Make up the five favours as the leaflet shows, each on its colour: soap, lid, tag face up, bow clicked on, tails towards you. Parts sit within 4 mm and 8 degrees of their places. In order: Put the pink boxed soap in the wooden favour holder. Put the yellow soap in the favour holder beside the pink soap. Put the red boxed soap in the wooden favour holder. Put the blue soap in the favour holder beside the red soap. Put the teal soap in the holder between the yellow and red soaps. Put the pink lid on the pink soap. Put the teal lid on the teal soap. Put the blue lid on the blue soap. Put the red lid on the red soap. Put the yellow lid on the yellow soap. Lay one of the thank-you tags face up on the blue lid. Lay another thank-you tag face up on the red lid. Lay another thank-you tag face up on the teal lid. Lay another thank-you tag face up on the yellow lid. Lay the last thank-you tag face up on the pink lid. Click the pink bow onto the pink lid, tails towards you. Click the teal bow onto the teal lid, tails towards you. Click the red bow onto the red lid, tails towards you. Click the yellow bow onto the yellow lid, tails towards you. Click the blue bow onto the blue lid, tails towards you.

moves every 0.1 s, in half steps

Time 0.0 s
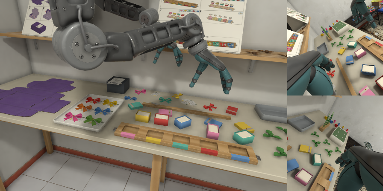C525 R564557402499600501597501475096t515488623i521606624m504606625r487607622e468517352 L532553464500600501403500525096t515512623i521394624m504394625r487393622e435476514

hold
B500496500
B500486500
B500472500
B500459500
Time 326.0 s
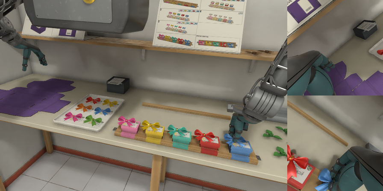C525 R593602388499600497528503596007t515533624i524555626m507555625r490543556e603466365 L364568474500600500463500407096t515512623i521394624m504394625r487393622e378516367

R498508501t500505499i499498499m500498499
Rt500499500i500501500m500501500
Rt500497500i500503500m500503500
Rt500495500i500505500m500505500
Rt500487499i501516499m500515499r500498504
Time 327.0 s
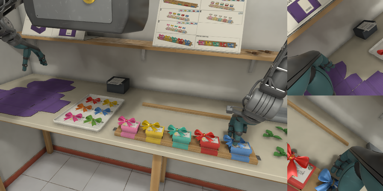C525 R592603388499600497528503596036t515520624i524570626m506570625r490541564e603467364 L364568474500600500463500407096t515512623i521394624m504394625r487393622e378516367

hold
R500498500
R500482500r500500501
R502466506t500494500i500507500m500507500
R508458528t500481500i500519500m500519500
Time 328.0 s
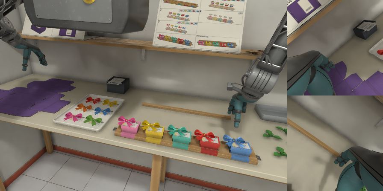C525 R598590406499600497528503596096t515489623i524603625m506606625r490541566e603453374 L364568474500600500463500407096t515512623i521394624m504394625r487393622e378516367

R510484546
R507490529
R502494515
hold
R500500500
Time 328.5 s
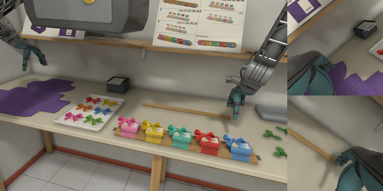C525 R599588414499600497528503596096t515488623i524606624m506606625r490541566e602451376 L364568474500600500463500407096t515512623i521394624m504394625r487393622e378516367

hold
hold
hold
hold
hold
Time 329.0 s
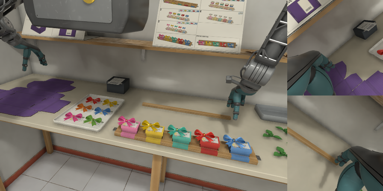C525 R599588413499600497528503596096t515488623i524606624m506606625r490541566e602451376 L364568474500600500464500407096t515512623i521394624m504394625r487393622e378516367

hold
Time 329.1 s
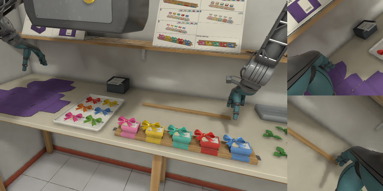C525 R599588413499600497528503596096t515488623i524606624m506606625r490541566e602451375 L364568474500600500464500407096t515512623i521394624m504394625r487393622e378516367

hold
hold
hold
hold
hold
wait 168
done
